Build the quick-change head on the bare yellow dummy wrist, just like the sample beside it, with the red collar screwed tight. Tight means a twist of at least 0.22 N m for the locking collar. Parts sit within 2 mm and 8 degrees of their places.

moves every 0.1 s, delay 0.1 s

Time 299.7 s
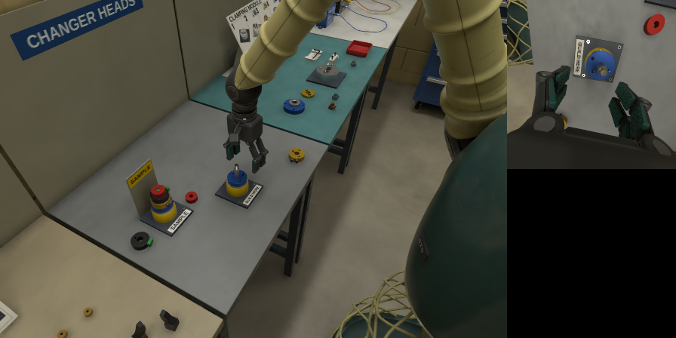C545 R494656428500600501419500558077e553505383

R542512533500494500500
R543512534500494500500
R542513533500493499500
R542513533501493499500
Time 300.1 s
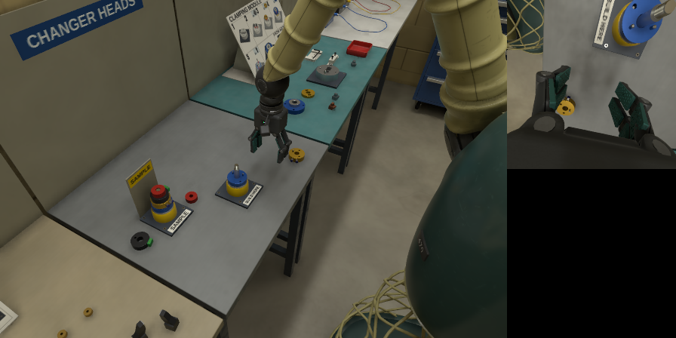C545 R512662443499600500414500551077e558501400

R541513533501494500500
R539512531501495500500
R532512525500496499500
R522511517501497499500
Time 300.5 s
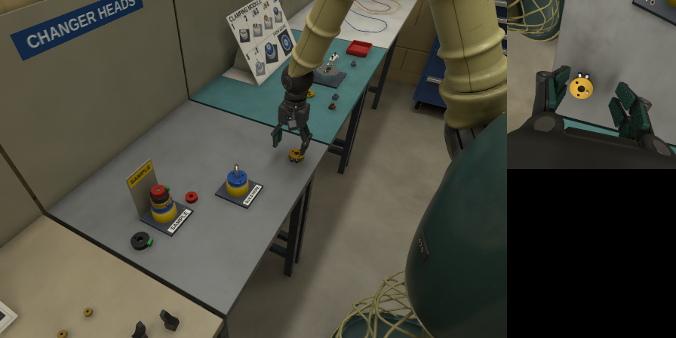C545 R529667456499600500410499543077e564500419

R511510509501498499500
R505507503
R501505501
R500503500
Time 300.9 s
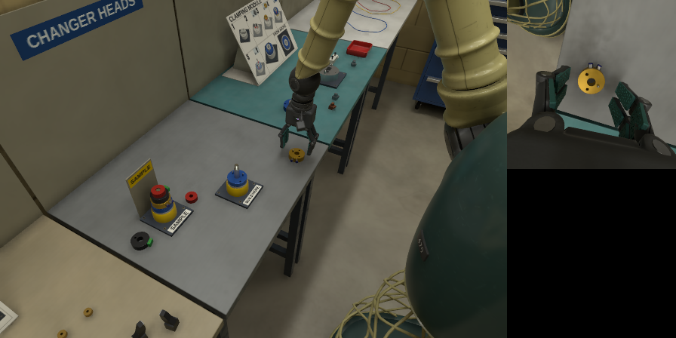C545 R534671460500600500409500540077e564502426

hold
hold
hold
hold
hold
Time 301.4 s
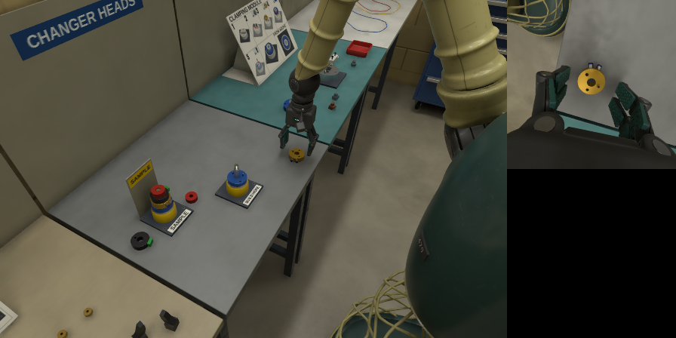C545 R534672460500600500409500541077e563502426

R500502499
R500505499500500500489
R500509500
R500512500
R500514500
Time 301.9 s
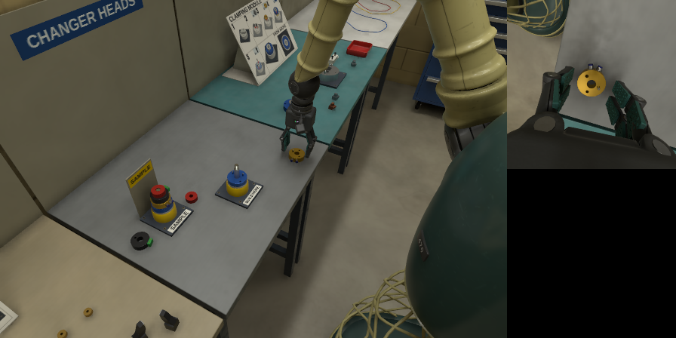C545 R534674460501600500409500541066e561504428

R501513499
R501510500
R501506500
hold
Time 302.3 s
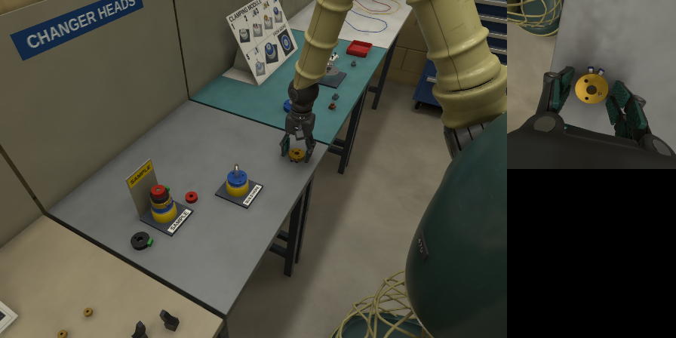C545 R534680460501600500409500541066e558507432

hold
R500499499500500501472
hold
R500500500500500500500
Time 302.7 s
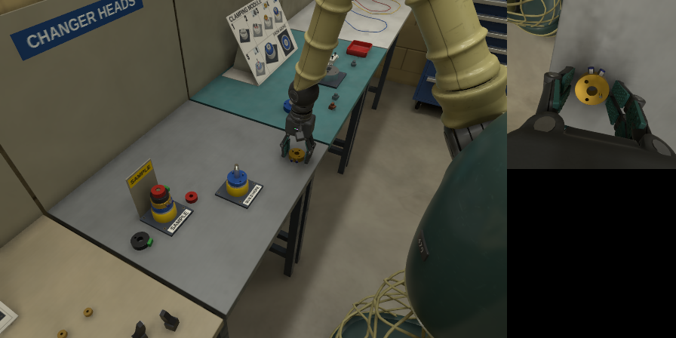C545 R534680460500600500409500541060e558508433

hold
hold
hold
hold
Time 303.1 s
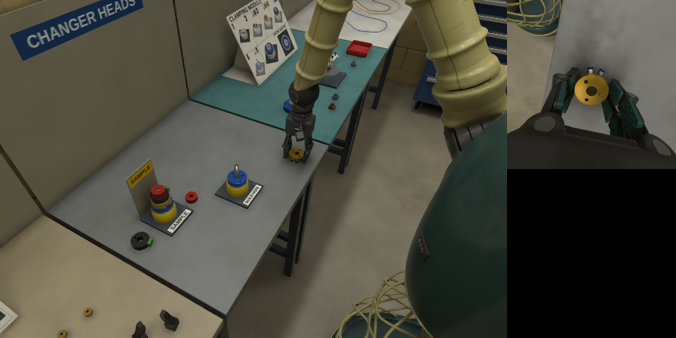C545 R534680460500600500409500541051e558508433

R499495499500499500500
R497489498500498500500
R492480493500493500500e511488483
R485474487500486500500e514485477
